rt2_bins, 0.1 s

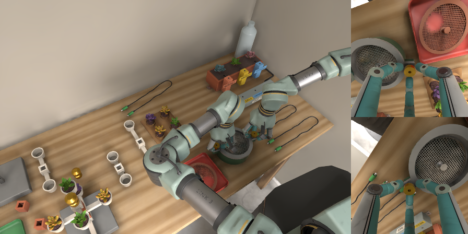R 460 -80 75, 0 0 -100, 93 37 0, 32, tips 0 -24 147, 21 12 146, -21 12 146. L 474 86 78, 0 0 -100, -39 92 0, 31, tips 0 23 146, 20 -12 146, -21 -12 147. Base. Camera 94 461 918, 54 -27 -80, -41 -91 3

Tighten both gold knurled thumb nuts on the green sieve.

0 128 128 128 128 128 128 198 128 128 128 128 128 128 128 128 128 128 128 128 128 128 128 199 128 128 128 128 128 128 128 128 128 128 128 128
